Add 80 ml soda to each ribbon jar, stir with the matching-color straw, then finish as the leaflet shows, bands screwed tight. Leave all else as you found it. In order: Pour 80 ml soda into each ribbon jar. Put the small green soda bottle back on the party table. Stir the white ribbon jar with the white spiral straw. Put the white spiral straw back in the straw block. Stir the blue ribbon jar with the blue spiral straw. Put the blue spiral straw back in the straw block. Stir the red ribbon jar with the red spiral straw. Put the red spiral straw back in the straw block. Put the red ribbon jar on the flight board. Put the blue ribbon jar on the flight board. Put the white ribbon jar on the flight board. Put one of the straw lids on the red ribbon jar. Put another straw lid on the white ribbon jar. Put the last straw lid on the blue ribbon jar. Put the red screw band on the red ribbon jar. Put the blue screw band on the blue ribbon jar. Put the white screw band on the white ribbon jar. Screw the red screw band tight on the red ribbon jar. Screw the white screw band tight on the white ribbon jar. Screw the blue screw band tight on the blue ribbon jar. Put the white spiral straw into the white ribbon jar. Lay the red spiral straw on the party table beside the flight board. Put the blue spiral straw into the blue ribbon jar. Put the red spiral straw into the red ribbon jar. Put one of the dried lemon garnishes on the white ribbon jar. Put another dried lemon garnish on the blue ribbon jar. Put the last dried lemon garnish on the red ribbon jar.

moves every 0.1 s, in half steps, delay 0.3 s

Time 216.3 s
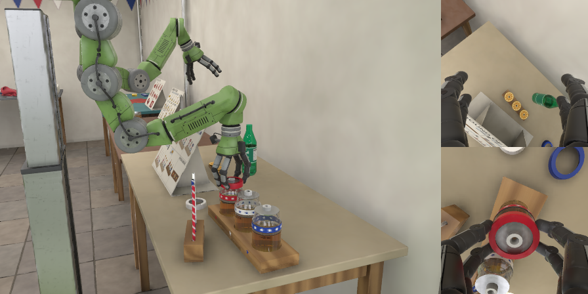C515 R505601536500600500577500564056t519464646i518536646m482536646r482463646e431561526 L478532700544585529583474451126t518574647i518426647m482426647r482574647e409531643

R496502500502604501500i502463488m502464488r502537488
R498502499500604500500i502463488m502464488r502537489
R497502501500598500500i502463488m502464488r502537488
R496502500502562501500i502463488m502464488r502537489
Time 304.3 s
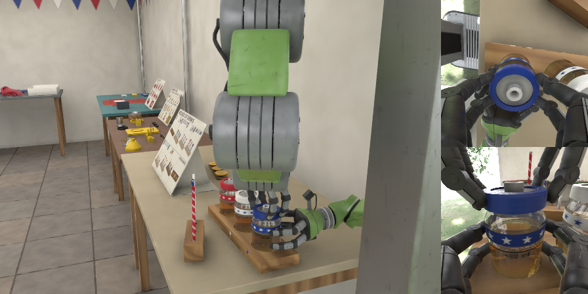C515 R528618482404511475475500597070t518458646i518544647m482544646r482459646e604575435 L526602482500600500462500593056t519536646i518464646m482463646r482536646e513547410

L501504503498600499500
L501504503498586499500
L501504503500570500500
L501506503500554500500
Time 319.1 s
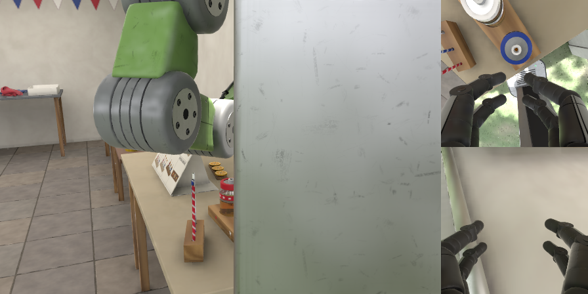C515 R611533476548564560453462579086t518449647i518551647m482551647r482449647e580550393 L522577471499600495595499468024t519520646i518480647m482480646r482520647e490531409

B469564417
B468565416
B467565416
B467565416
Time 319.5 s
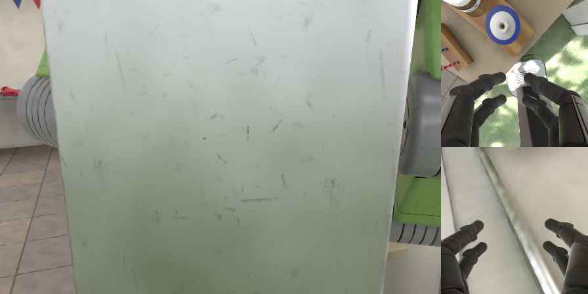C515 R607533442561564547473461588086t518449647i518551647m482551647r482449647e558550370 L520577458498600496584499446024t519520646i518480647m482481646r482520647e474531406

B467564417
B468563417
B469562419
B469562420
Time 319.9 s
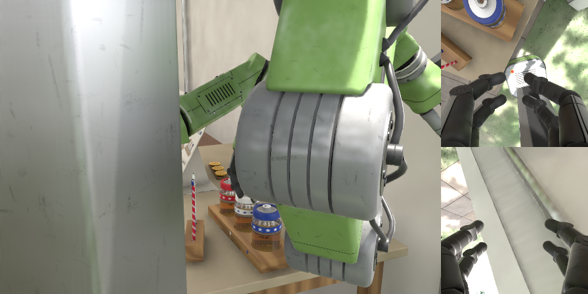C515 R594533409571564529497462592086t519449647i518551647m482551647r482449647e528550352 L513577447497600496568499427024t519520646i518480647m482480646r482520647e456531408

B470559423
B471557426
B473554430
B475552432
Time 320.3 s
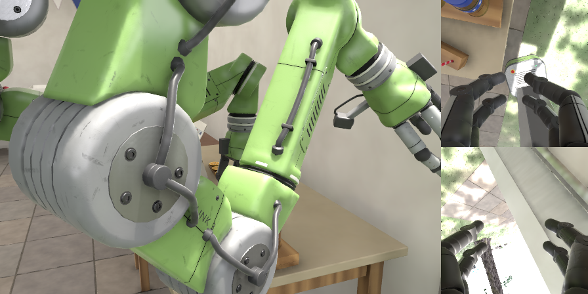C515 R574533380576564511519461590086t518449647i518551647m482551647r482449647e496550341 L505577437496600497548499412024t519520646i518480647m482480646r482520647e440531413

B477548438
B478543444
R484490509498500499500 B479539450
B481534455
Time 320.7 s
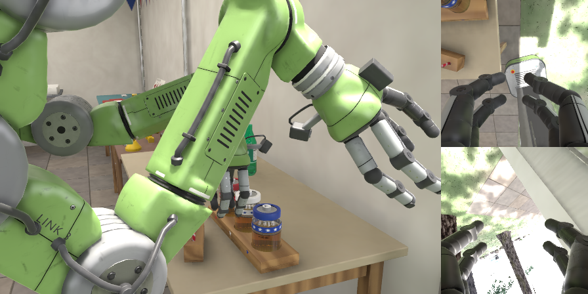C515 R554534360576565495538461584086t518449647i518551647m482551647r482449647e465550338 L498577430495600498528499404024t519520646i518480647m482480646r482520647e426531421

R504500502 B484529461
B487525467
B489520474
B492515480
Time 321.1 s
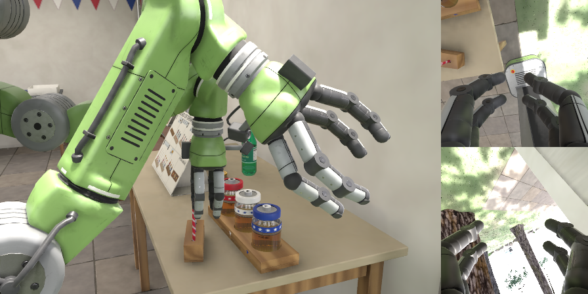C515 R533532351575564484549462578086t518449647i518551647m482551647r482449647e443550341 L488577428496600498514499401024t519520646i518480647m482480646r482520647e417531429

B495509487
B497505494
hold
hold
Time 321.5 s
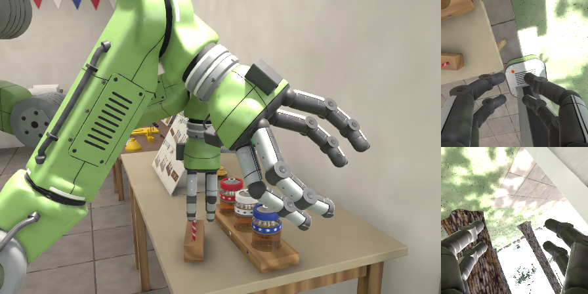C515 R525533346573564478555462574086t519449647i518551647m482551647r482449647e432550344 L486577426495600499506499400024t519520646i518480647m482480646r482520647e413531433

hold
hold
hold
hold
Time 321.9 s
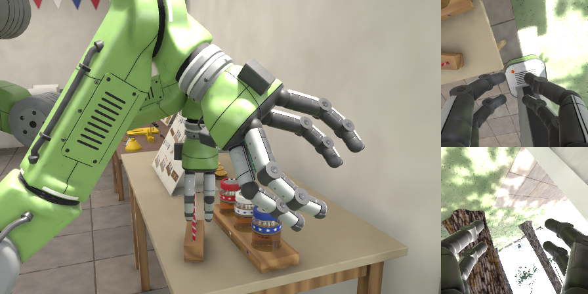C515 R524533346573564478556462574086t518449647i518551647m482551647r482449647e430550344 L486577426495600499506499400024t519520646i518480647m482480646r482520647e412531434

hold
hold
hold
R496496503 L497496501
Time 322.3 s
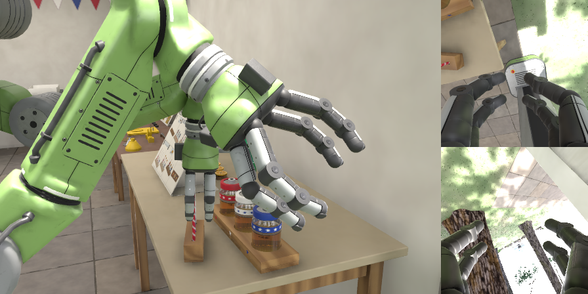C515 R524533346573564478556462574086t518449647i518551647m482551647r482449647e430550344 L486577426495600499506499400024t519520646i518480647m482480646r482520647e412531434

R495494504 B500504500
B498512500
L494498506 B497523500
B496534499
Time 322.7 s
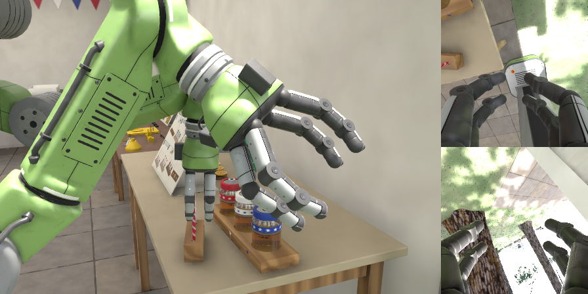C515 R524533346573564478556462574086t518449647i518551647m482551647r482449647e430550344 L486577426495600499506499400024t519520646i518480647m482480646r482520647e412531434

B494544499
B493552500
B493558500
B492561499
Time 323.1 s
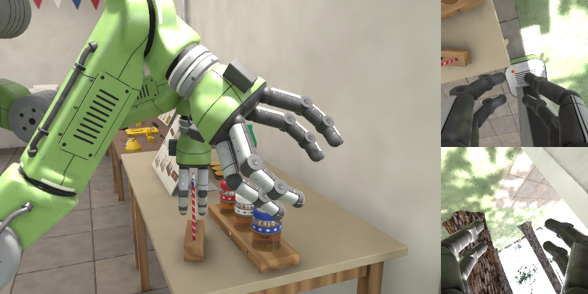C515 R519533355573564478556461573086t518449647i518551647m482551647r482449647e426549352 L481577436495600499506499400024t519520646i518480647m482480646r482520647e408531443

B492568499
B492565499
B492560499
R503504481 B493554499
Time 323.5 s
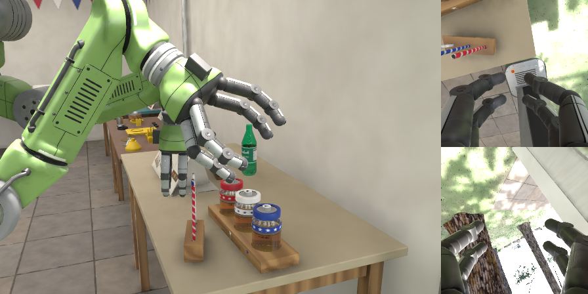C515 R506532382573564477556462574086t519449647i518551647m482551647r482449647e415550374 L468577461495600498506498400024t519520646i518480647m482480646r482520647e398531464

B494547500
B494540500
B495532500
B497522500
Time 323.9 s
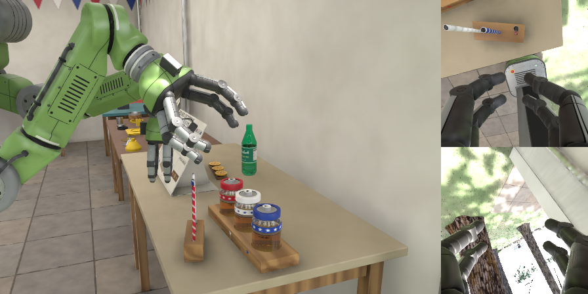C515 R495532402573564477556462573086t518449647i518551647m482551647r482449647e403550398 L457577483495600499505499400024t519520646i518480647m482480646r482520647e387531488

B499511500
R503502490
hold
hold
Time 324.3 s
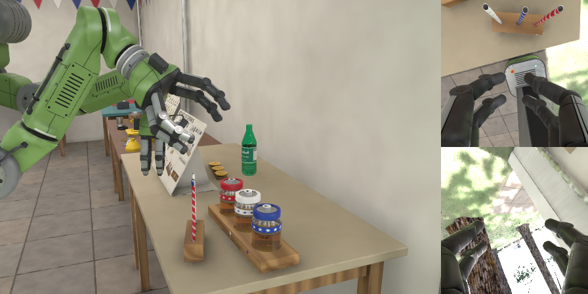C515 R489532415573564477556462574086t519449647i518551647m482551647r482449647e396550411 L451577495495600498505498400024t519520646i518480647m482480646r482520647e380531501

hold
hold
hold
hold
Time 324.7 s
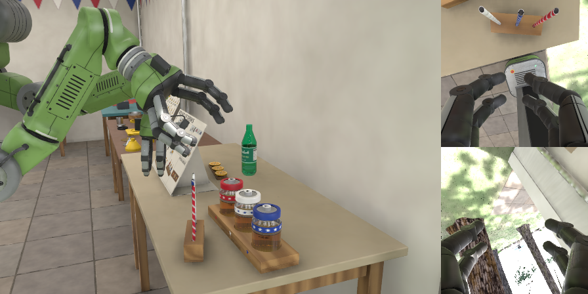C515 R490533413573565477556462573086t518449647i518551647m482551647r482449647e396550411 L452577493495600499505499400024t519520646i518480647m482480646r482520647e380531501

hold
hold
L518498505501492503500
L538498518500480504500
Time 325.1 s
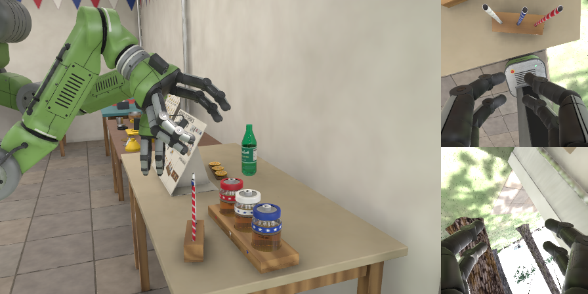C515 R489532414573564477556462573086t519449647i518551647m482551647r482449647e396550412 L452577494495600499505499400024t519520646i518480647m482480646r482520647e380531501

L559498529499470506500
L574498535498464508500
L572496534499466506500
L557496528500472504500
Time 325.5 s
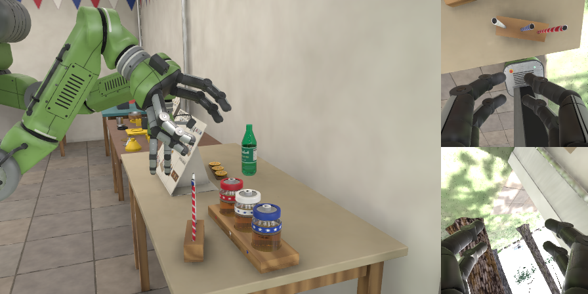C515 R490532413573564477556462573086t518449647i518551647m482551647r482449647e396550412 L458577496492600498515499401024t519520646i518480647m482480646r482520647e385530501

L536496517499480502500
L519496510500488500500
L507498504501494498500
hold
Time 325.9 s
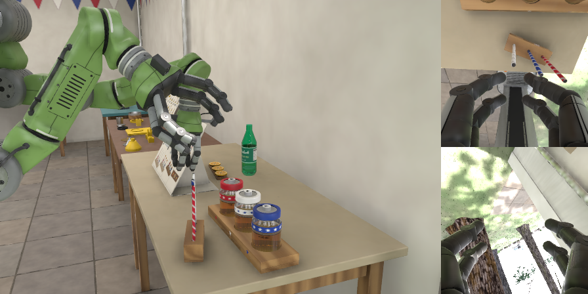C515 R490532414573564477556462573086t519449647i518551647m482551647r482449647e396550412 L472577503487599495538500407024t519520646i518480647m482480646r482520647e403527504

L497498501
hold
L499502502
L497510501
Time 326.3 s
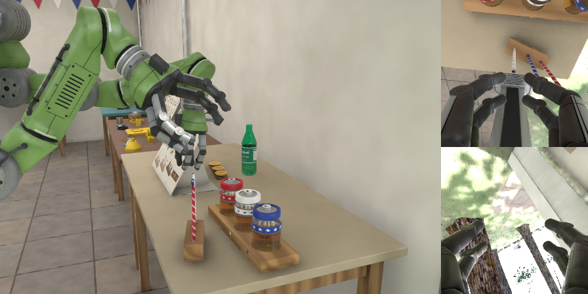C515 R490532414573564477556462573086t518449647i518551647m482551647r482449647e396550411 L474576504487599494542500409024t519520646i518480647m482480646r482520647e406526505

L496520500
L496532500
L496536500
L496528500
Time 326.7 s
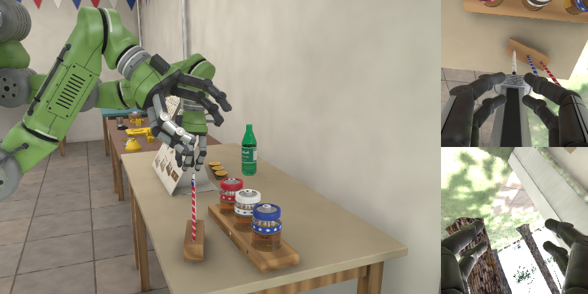C515 R490532414573564477556462573086t518449647i518551647m482551647r482449647e396550411 L474578504488599494541500409024t519520646i518480647m482480646r482520647e406527505

L496518500
L498508499
hold
hold
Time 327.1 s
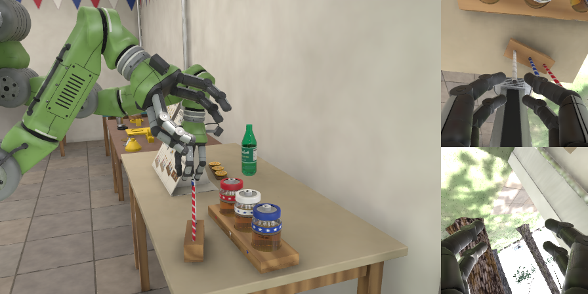C515 R490532414573564477556462573086t518449647i518551647m482551647r482449647e396550411 L474585504487599494541500409024t519520646i518480647m482480646r482520647e405531505

hold
hold
hold
L493498501
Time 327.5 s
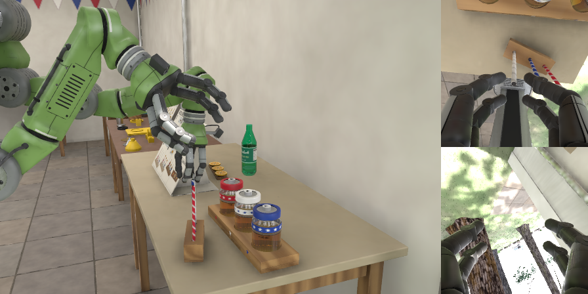C515 R490532414573564477556462573086t518449647i518551647m482551647r482449647e396550411 L474586504487599494542500409024t519520646i518480647m482480646r482520647e405531505

L490498502
hold
hold
hold
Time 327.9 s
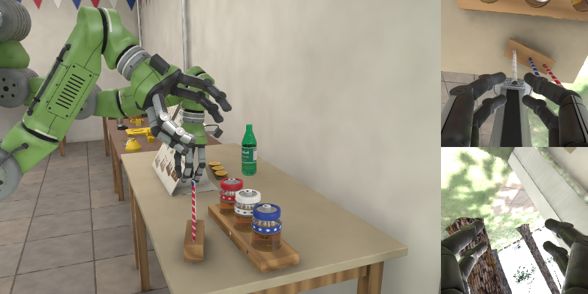C515 R490532414573564477556462573086t518449647i518551647m482551647r482449647e396550411 L473585504488599494542500409024t519520646i518480647m482480646r482520647e405532505

L500498500
L503498499
hold
hold
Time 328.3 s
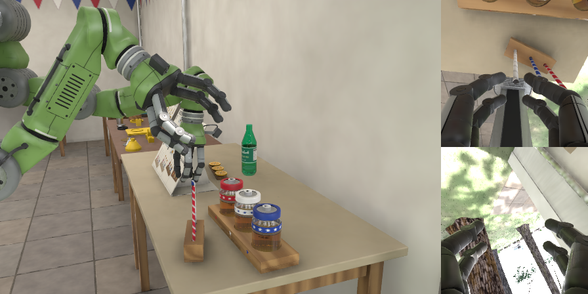C515 R490532414573564477556462573086t518449647i518551647m482551647r482449647e396550411 L473585504488599494542500409024t519520646i518480647m482480646r482520647e404532505

hold
Lt500495500i500505500m500505500r500495500
hold
Li500505500r500495500
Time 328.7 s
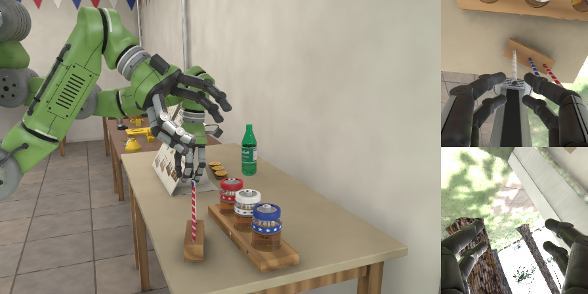C515 R490532414573564477556462573086t519449647i518551647m482551647r482449647e396550411 L474585504487599494542500409024t519520646i518480647m482480646r482520647e405531505

Lt500495500i500505500m500505500r500495500
Li500505500m500505500r500495500
Lt500496500i500505500m500505500r500495500
Lt500495500i500505500m500505500r500495500
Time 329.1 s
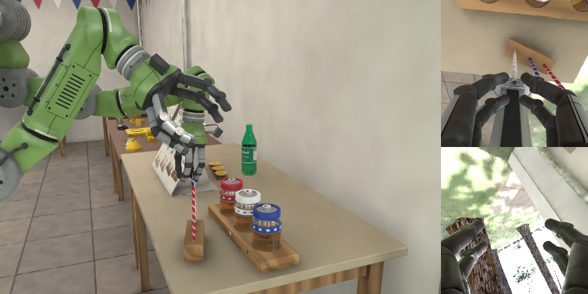C515 R490532414573564477556462573086t519449647i518551647m482551647r482449647e396550411 L474585504488599494542500409015t519515646i518485647m482485646r482515647e405531505

Li500505500m500505500r500495500
Lt499500500i500501500m500505500r500495500
Lt500499500i500503499m500501500r500499500
Lt500495498i500508497m500505498r500495498
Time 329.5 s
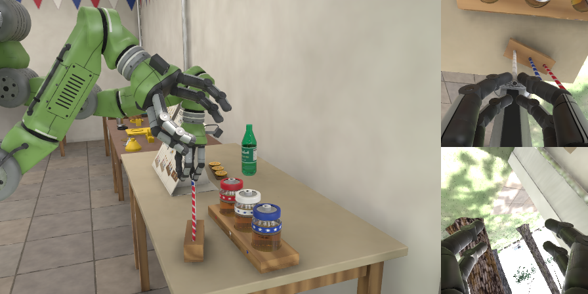C515 R490532414573564477556462573086t518449647i518551647m482551647r482449647e396550411 L474585504488599494542500409005t519510647i518489647m482491647r482510647e405531505

Lt500492497i500510496m500507496r500492496
hold
Li500510496m500507497
Lt500497499i500505498m500506498r500494498
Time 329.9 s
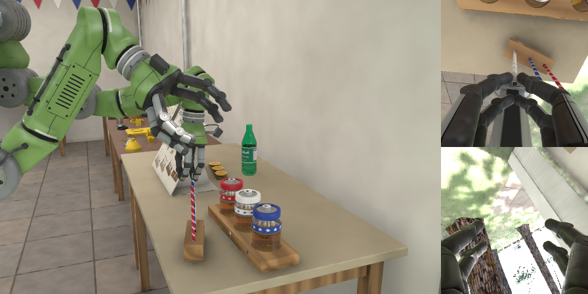C515 R490532414573564477556462573086t518449647i518551647m482551647r482449647e396550411 L474585504488599494542500409003t519510647i518491647m482493646r482507647e405531505

Li500506497m500507497r500493497
Lt500496498
hold
Lt500498499i500503499m500504498r500496498
